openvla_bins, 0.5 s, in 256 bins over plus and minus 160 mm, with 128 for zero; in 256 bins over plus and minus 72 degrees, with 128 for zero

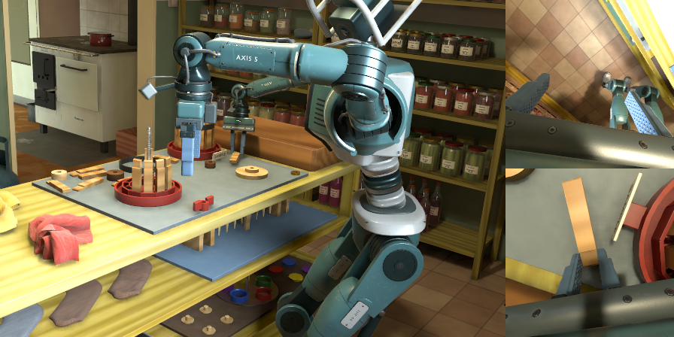R -56 -63 2257, -8 100 3, -99 -8 10, 23. L -118 -16 1204, -6 95 29, 2 -29 96, 110. Base. Camera 1446, 6 -95 -29

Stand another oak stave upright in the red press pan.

145 121 29 142 157 125 52 128 128 128 128 128 128 255 128 128 128
